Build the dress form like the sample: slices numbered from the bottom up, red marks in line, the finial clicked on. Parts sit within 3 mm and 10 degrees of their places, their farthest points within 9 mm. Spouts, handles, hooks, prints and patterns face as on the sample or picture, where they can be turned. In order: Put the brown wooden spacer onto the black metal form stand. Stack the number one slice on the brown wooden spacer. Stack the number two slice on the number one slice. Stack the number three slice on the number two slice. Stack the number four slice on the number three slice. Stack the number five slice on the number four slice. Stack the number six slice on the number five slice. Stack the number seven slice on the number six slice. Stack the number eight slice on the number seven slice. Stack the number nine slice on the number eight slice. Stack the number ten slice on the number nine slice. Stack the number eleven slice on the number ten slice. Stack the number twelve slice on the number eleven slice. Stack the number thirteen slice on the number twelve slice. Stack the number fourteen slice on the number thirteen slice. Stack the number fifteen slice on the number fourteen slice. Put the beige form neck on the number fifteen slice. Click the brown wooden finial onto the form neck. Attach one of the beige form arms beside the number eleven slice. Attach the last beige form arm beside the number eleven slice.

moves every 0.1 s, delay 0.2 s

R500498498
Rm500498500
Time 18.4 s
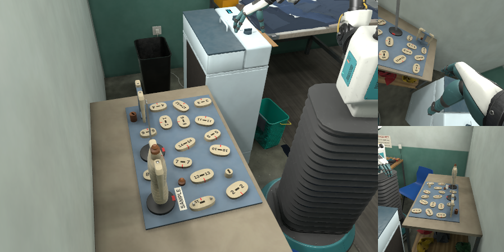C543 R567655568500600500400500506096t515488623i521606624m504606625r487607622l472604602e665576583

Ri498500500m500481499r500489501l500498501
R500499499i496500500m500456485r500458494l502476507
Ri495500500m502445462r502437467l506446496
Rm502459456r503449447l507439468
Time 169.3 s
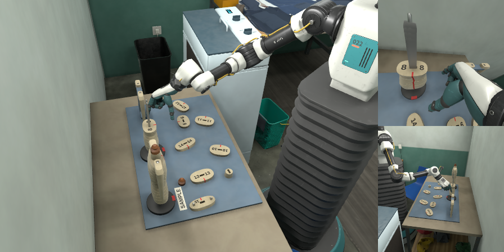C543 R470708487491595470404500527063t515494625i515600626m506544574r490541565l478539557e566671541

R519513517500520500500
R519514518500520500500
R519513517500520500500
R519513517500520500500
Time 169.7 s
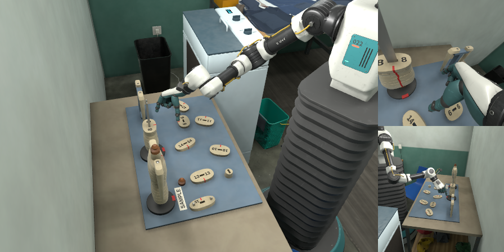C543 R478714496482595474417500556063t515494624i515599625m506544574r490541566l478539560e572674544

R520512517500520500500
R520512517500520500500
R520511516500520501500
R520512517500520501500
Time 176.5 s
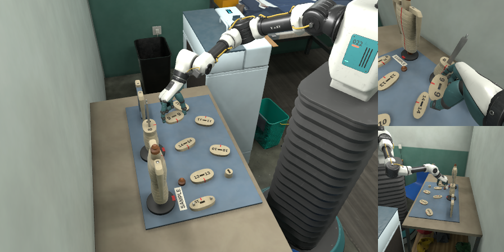C543 R485702478516596475416500446052t515501625i515592626m506545563r490543556l478542551e560650556

R502477495500481500500
R502475496499480500500
R503473497499480500500
R504471498499479499500
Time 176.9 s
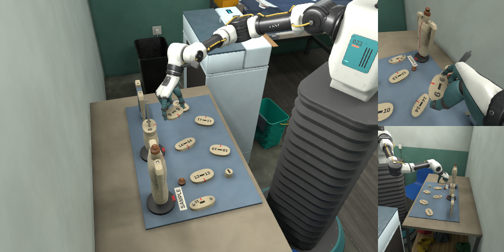C543 R485694476522595480432500426052t515501625i515592626m506545563r490543556l478542551e555647554

R504469499500479499500
R504467501500480499500
R504465502500480499500
R505464503500480499500
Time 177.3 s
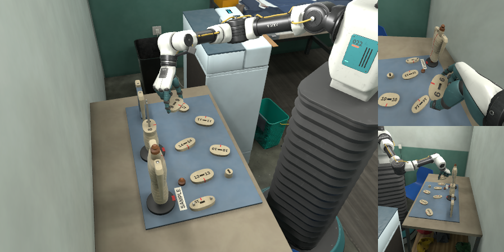C543 R486683476528595486456500410052t515501625i515592626m506545563r490543556l478542551e551646548

R506464503500480498500
R506465504500480498500
R506469504500482498500
R505475504500486499500
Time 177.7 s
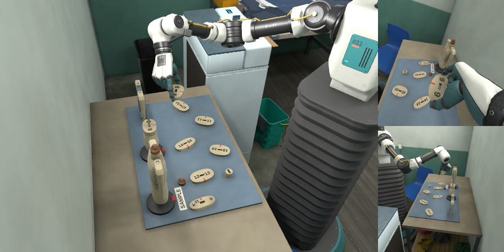C543 R488669478532595494482500402052t515501625i515592626m506545563r490543556l478542551e545646539

R504485503500490499500
R503492502500494499500t502513501
hold
hold
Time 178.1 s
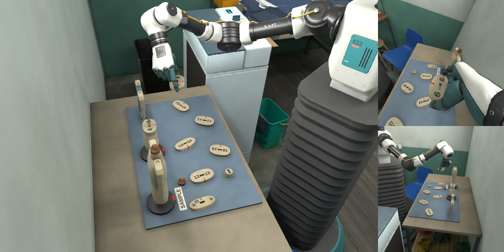C543 R489661479534594499500499400052t515501625i515592626m506545563r490543556l478542551e540644530

hold
hold
R503499500t499513501
R504499500
hold
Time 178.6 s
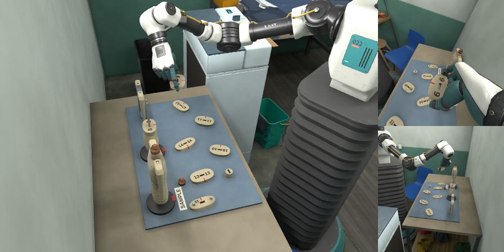C543 R489661479535594500501499400052t516501625i515592626m506545563r490543556l478542551e540644528

hold
hold
B500498502
B500492507
R501498501 B499483515
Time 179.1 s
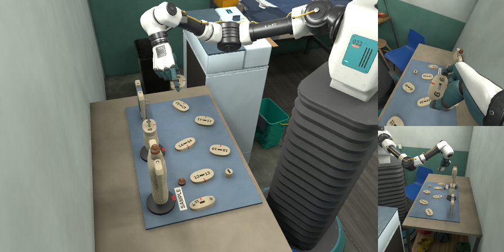C543 R490661479535594500501499400053t515501625i515592626m506545563r490543556l478542551e540644529

B499474522
B499467529
B499461534
B499457538
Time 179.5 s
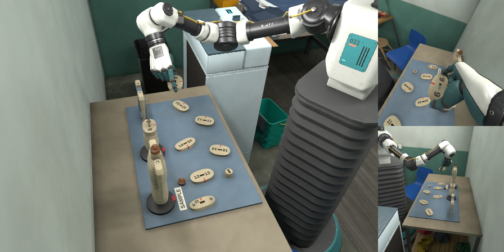C543 R486661478534594501505500400053t515501625i515592626m506545563r490543556l478542551e534643530

B500455539
B500457539
B500460536
B499464533
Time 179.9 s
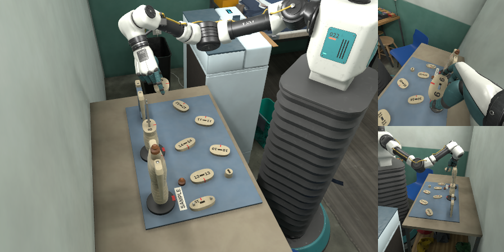C543 R474661474534594504515499401053t515501625i515592626m506545563r490543556l478542551e517643530

B499470527
B499477520
B500486512
hold
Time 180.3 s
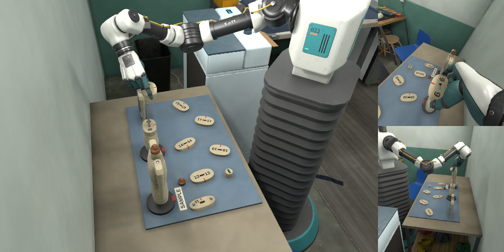C543 R464661467534594508525499403053t515501625i515592626m506545563r490543556l478542551e501644528

hold
hold
hold
hold
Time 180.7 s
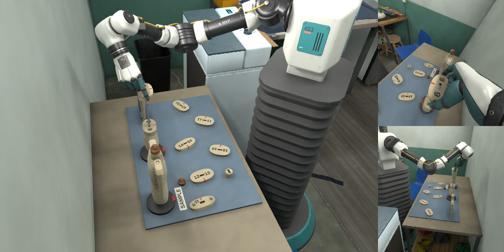C543 R462661466533594509527499404053t515501625i515592626m506545563r490543556l478542551e498644527

hold
hold
hold
hold
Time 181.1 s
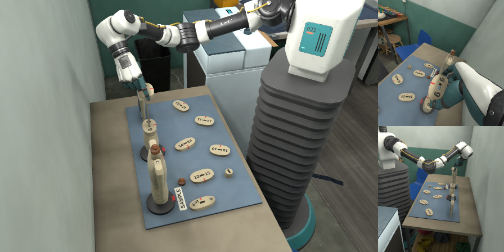C543 R462661466533594509527499404053t515501625i515592626m506545563r490543556l478542551e498643527

hold
hold
R501504501
R501510501
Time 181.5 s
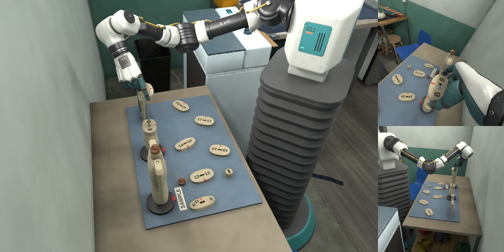C543 R462661466533594509527499404053t515501625i515592626m506545563r490543556l478542551e498644527

R501514501
R500513500
R500508500
hold
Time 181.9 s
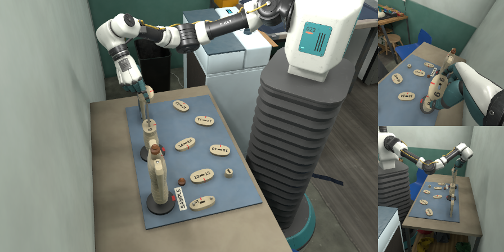C543 R462664466534594509527499404053t515501625i515592626m506545563r490543556l478542551e498645528

hold
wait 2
R502499500
R502501500
R503503500
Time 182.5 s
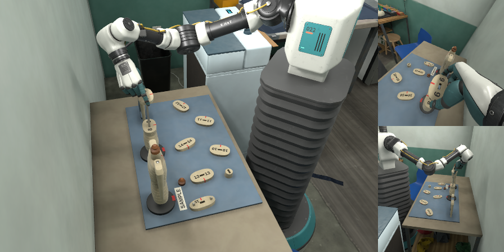C543 R461667466533594509527499404053t515501625i515592626m506545563r490543556l478542551e499646527

R503504501
R503504501
R502504501
R502504500
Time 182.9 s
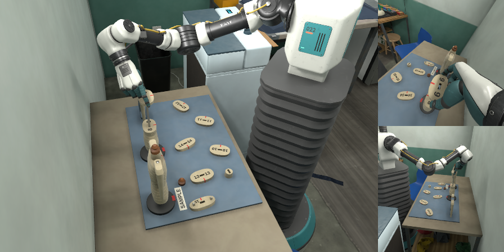C543 R461669466533594509527499404053t515501625i515592626m506545563r490543556l478542551e499646528

R501505500
R502505500
R502504500
R502503500
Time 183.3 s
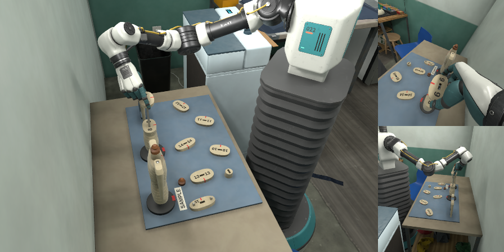C543 R461671466533594509527499404053t515501625i515592626m506545563r490543556l478542551e499647528

hold
hold
hold
hold
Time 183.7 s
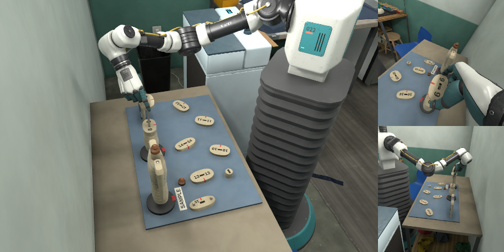C543 R461673466533594509527499404053t515501625i515592626m506545563r490543556l478542551e500648528

hold
hold
R501497500
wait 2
R502498501
hold
R502502501
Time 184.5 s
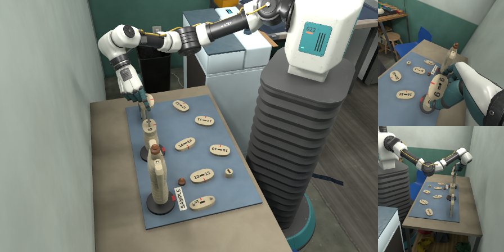C543 R461673466533594509527499404053t515501625i515592626m506545563r490543556l478542551e500648528

R502509500
R502520500
R502532500
R502541500
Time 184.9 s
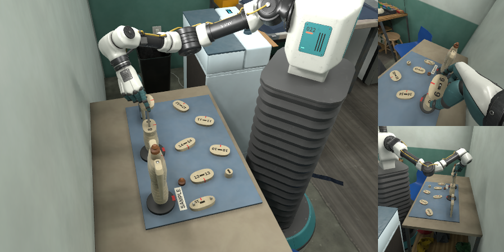C543 R461674466533594509527499404052t515501625i515592626m506545563r490543556l478542551e500648528

R502543500
R501538500
R501529500
R502519501
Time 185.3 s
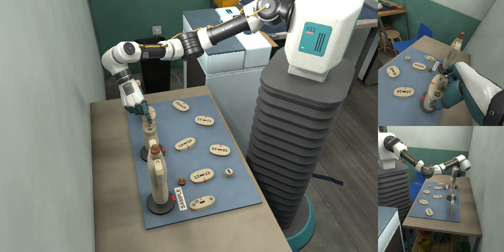C543 R461689466534594509527499404052t515501625i515592626m506545563r490543556l478542551e503654527

R502512501
R502506501
R502502500
hold
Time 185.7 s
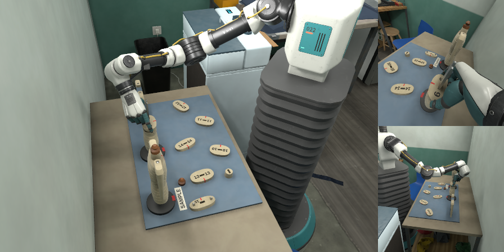C543 R461699466534594509527499404052t515501625i515592626m506545563r490543556l478542551e504657525

hold
R501498501t500507501i501493501
R500496501t500501500i500499500
R497491500t500498500i500502500
R493485498t500496500i499503500
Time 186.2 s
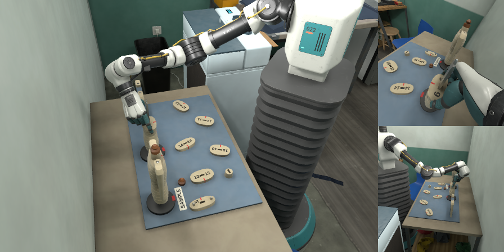C543 R461700466533594508527499404053t515501625i515592626m506545563r490543556l478542551e504657525

R491472497500501501500
R492461496499503502500t500502499i500502499m500499511r500498510l501497509
R498450497499505502500t501500500i501500500
R506446497500506502500t500504501i501495501m500500508r500499507l501498506
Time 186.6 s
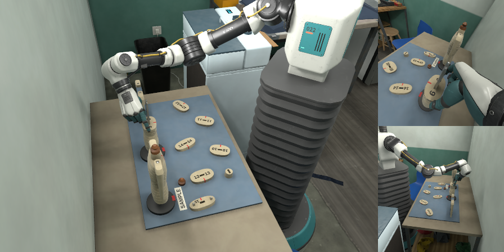C543 R459695465533594508526499404058t515497625i514596626m506545563r490543556l478542551e503655522

R518452497500506502500t500503500i500495500m500500503r500500503l500500502
R527466495500506502500t500503499i500497499m500500501
R537488493499506501500t500505499i500499499
R543506490499506500500t500502500i500497500
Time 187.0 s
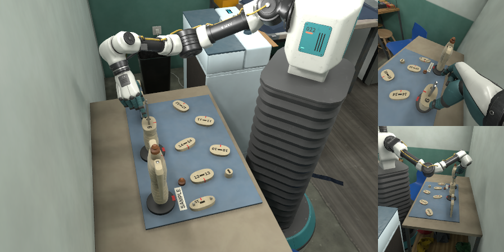C543 R459676464531595506519500402053t515501626i515592626m506544574r490541565l479539559e500649530

R547522490500505500500t500501500
R545531491500504500500t500506500i500491500m500500498r500500498l500500499
R544537493500504499500t500501500i500498500m499500500r500500499l501500500
R543539495500505499500t500507500i500493500m500500499r500500498l500500499
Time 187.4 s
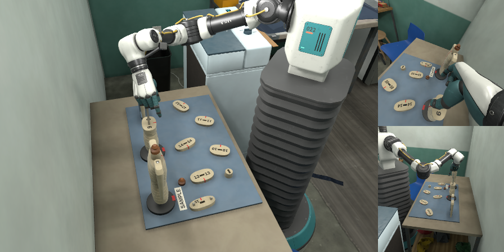C543 R475677461530595503512500401048t515504625i515589626m506543574r490540566l479539559e502646546

R541539498499505499500t500498500i500503500m500500501r500500501l500500501
R540541501499506499500
R540541504500507499500
R540540507500508499500
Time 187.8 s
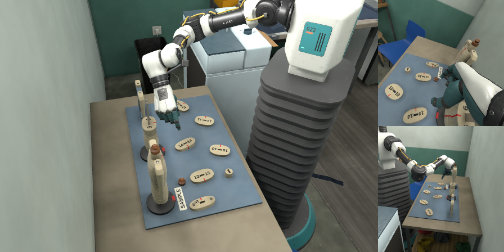C543 R490690459530595502506500400040t515509625i515584626m506543573r490540565l479539559e507648555

R541539510500508499500
R541538513500509499500
R541537515500509499500
R541536515500508499500
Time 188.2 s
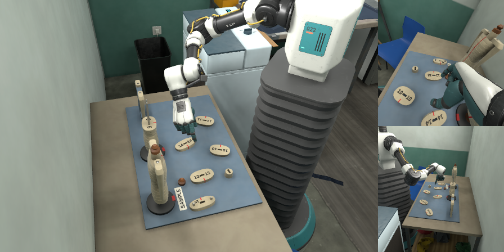C543 R507709462532595498495499400045t515506625i515588626m506543574r490540566l478539560e515655563

R537534513500507499500
R531530510500506500500
R521524506500504500500
R513517502
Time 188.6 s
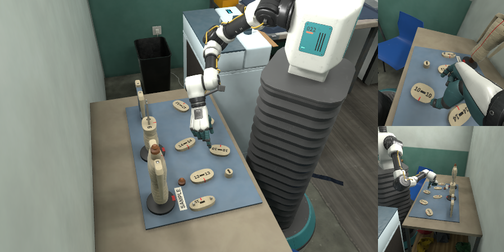C543 R523724468533594494484499401045t515506625i515588626m506543574r490540566l478539560e534668570

R505509500
hold
hold
hold
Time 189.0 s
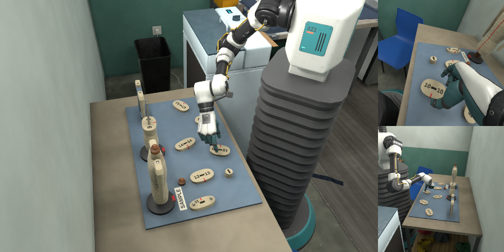C543 R529731470533594492480499402045t515506625i515588626m506543574r490540566l478539560e547676570

hold
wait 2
R499500497
hold
hold
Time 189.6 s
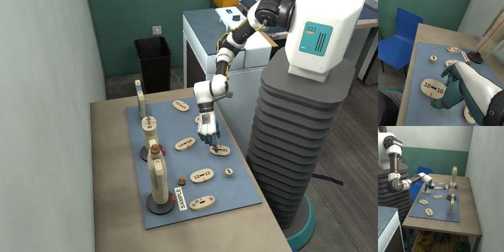C543 R529731470533594493480499402045t515506625i515588626m506543574r490540566l478539560e547676570

R501499498
hold
hold
R502505499501501500500
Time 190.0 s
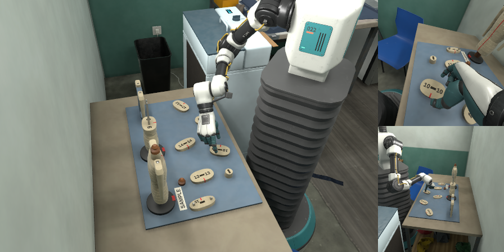C543 R529732469533594493480499402045t515506625i515588626m506543574r490540566l478539560e547676570

R503511498
R505515498
R505514497t500503500i500496500
R504513498
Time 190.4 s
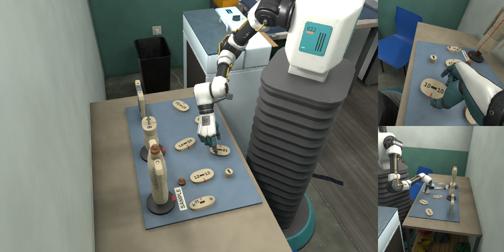C543 R529734469533594493479500402045t515506625i515588626m506543574r490540566l478539560e550678568

R503510498t500503500i500496500
R502506499t500503500
Ri500496500
Ri500499500
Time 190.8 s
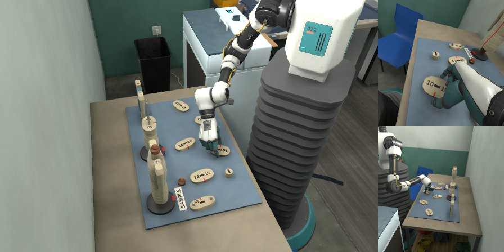C543 R531739469533594493479500402041t515508625i515584626m506543574r490540566l478539560e555682566

Rt500503500i500496500l501500499
Rt500501500i500502500l501500500
Rt500503500i500495500
R500500499i500496500
Rt501508499i501490499m500500498r500500498l500500498
Rt501514498i501486498m500500497r500500497
R500495499m500500497l501500497
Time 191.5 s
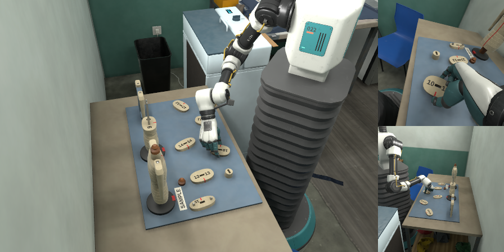C543 R531740469533594493479500402036t515511625i515580626m506543574r490540566l479539560e556682565

R500486498t500516498i501485498m500500497r500500497l501500497
R497475492501501500500m500500497r500500497
R492466481501503500500m500500497r500500497l500500498
R486460470500505500500m500500497r500500497l500500498
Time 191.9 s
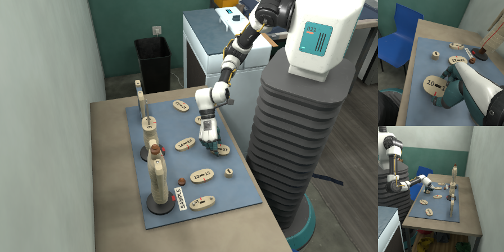C543 R531738469533594493479500402034t515512624i515579625m506544571r490540563l479539556e554681566

R482459462500506501500
R480460459500507501500m500500497r500501497l500501498
R479459457500508501500
R479459458500508500500m500500497l500501498
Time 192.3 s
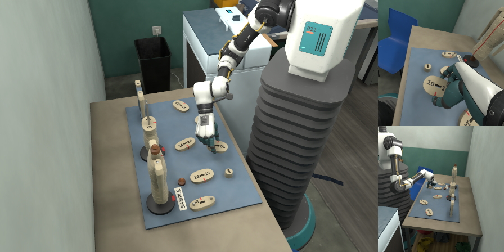C543 R526724459532594492474500403034t515512624i515579625m506544567r490540559l479539554e549684559

R479459459500507500500m500501498r500501498
R479459460500507500500
R479458461500508501500
R480457462500508501500m500501499r499501499l500501500
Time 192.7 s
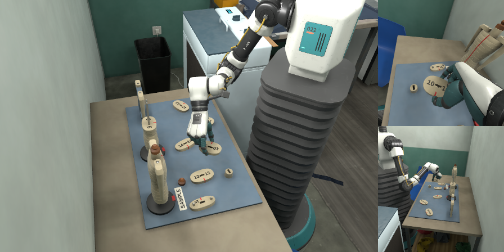C543 R517708442531594488464500407034t515512624i515579625m506544564r490541557l479540552e545690538

R480456462500508501500
R480456462500507500500
R481456462500507500500
R480457462500508500500
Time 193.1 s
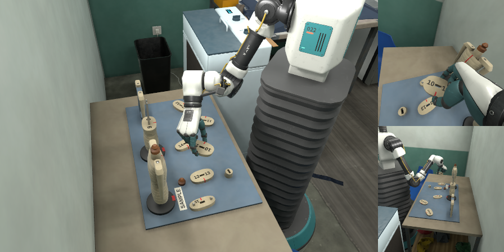C543 R508692427529594485454500411035t515512624i515579625m506545563r490542556l478541551e542689513

R480458461500508501500
R478459461500508501500
R475460460500508501500
R473464461500508500500
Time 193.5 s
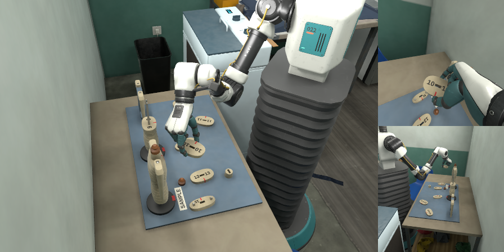C543 R500676412528594482445501416035t515512624i515579625m506545562r490542556l478541551e539680489

R470466461499508500500
R470470463499508500500
R471474466499507500500
R476482473499506501500
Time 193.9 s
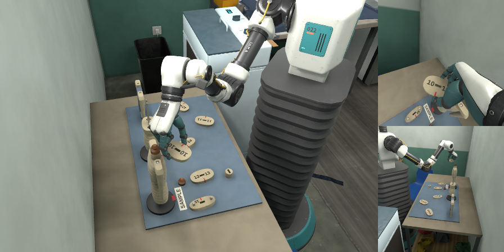C543 R489662396527594480437501422035t515512624i515579625m506545562r490542556l478541551e534664471

R483491481499504501500
R491497489
R497499496
hold
